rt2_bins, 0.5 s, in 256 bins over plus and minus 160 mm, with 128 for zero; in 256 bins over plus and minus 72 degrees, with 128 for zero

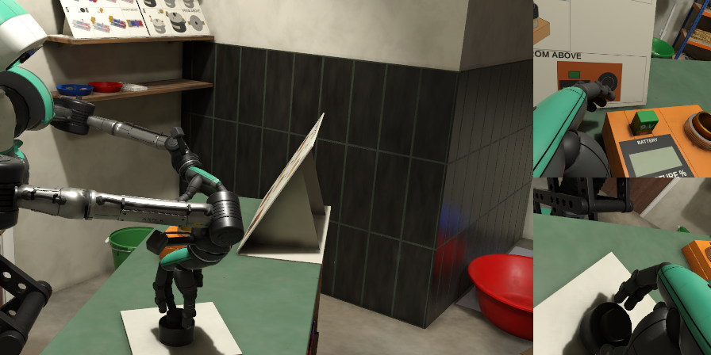R 467 -330 55, -1 0 -100, -53 85 0, 48, tips 15 15 125, 24 79 125, 7 78 125, -10 40 66, -21 39 60. L 500 165 57, -16 -75 -64, -98 21 0, 96, tips 15 27 114, 21 -119 115, 4 -121 116, -13 -121 112, -28 -115 94. Base. Camera 510 -1332 572, 9 96 -27, 100 -8 6

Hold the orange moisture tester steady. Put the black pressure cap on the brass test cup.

0 128 128 128 128 128 128 127 128 128 128 128 128 128 128 128 128 128 128 128 128 128 128 124 113 116 128 128 128 0 128 126 130 128 128 128 128 128 128 128 128 128 128 128 128 128 128 128
